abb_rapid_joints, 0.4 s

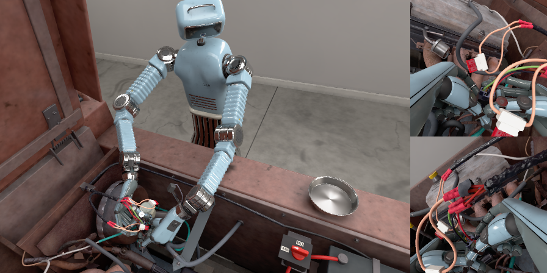R joints 72 31 -66 61 -138 21 -61, 766 61 861, 9 93 -36, 93 -20 -30, 24, tips 17 55 128, 16 122 127, 7 69 82, -9 63 72, -20 61 63. L joints 64 21 0 35 67 -58 20, 759 75 836, -23 -86 -45, -93 7 35, 25, tips 17 -55 128, 16 -122 127, 7 -70 81, -9 -63 71, -21 -60 63. Torso joints 318. Camera 1009 497 1633, -64 -36 -68, -42 90 -8
T_ROB_R: MoveAbsJ [72.2,30.5,-65.8,61.2,-137.7,20.9,-61.1], vmax, fine, tool0;
T_ROB_R: g_MoveTo 23.9;
T_ROB_R: Set_thumb [17.1,55.3,128.0];
T_ROB_R: Set_index [16.4,121.8,127.2];
T_ROB_R: Set_middle [6.6,69.5,81.7];
T_ROB_R: Set_ring [-9.1,62.8,71.9];
T_ROB_R: Set_little [-20.3,60.6,62.8];
T_ROB_L: MoveAbsJ [64.3,21.0,-0.2,34.8,66.8,-58.4,19.7], vmax, fine, tool0;
T_ROB_L: g_MoveTo 24.7;
T_ROB_L: Set_thumb [16.8,-54.7,127.9];
T_ROB_L: Set_index [16.3,-122.0,127.5];
T_ROB_L: Set_middle [6.7,-69.8,81.5];
T_ROB_L: Set_ring [-9.4,-62.7,71.5];
T_ROB_L: Set_little [-20.7,-60.4,62.9];
Set_torso [317.6];

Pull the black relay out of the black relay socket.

T_ROB_R: MoveAbsJ [72.1,30.1,-65.3,61.2,-138.6,21.5,-60.6], vmax, fine, tool0;
T_ROB_R: g_MoveTo 18.4;
T_ROB_R: Set_thumb [16.0,59.3,127.0];
T_ROB_R: Set_index [16.4,116.8,127.2];
T_ROB_R: Set_middle [6.7,69.0,81.9];
T_ROB_R: Set_ring [-9.2,62.7,71.5];
T_ROB_R: Set_little [-19.6,60.7,63.2];
T_ROB_L: MoveAbsJ [65.1,20.7,-0.1,33.3,67.1,-58.3,18.8], vmax, fine, tool0;
T_ROB_L: g_MoveTo 19.6;
T_ROB_L: Set_thumb [15.7,-58.7,127.9];
T_ROB_L: Set_index [16.3,-117.0,127.5];
T_ROB_L: Set_middle [6.9,-69.2,81.6];
T_ROB_L: Set_ring [-9.4,-62.8,71.7];
T_ROB_L: Set_little [-20.4,-60.5,62.6];
